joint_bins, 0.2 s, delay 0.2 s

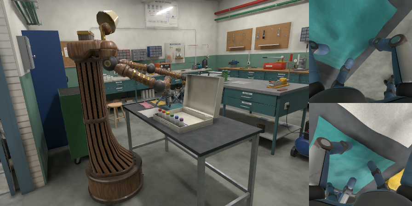R joints 13 61 -85 86 61 -93 -23, 643 92 42, -1 0 -100, -8 100 0, 60, tips 0 -40 179, 146 0 157, 0 40 179, -144 0 160. L joints 21 76 -97 56 82 -77 -45, 852 152 42, 0 0 -100, -14 99 0, 60, tips 0 40 179, 146 0 157, 0 -40 179, -144 0 160. Torso joints 363. Base. Camera 203 -1811 590, 14 96 -26, 99 -16 -5

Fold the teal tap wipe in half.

128 130 125 126 129 132 127 79 128 128 128 128 128 128 128 128 128 128 128 128 127 127 128 125 128 129 126 79 128 128 128 128 128 128 128 128 128 128 128 128 128 128 128 128
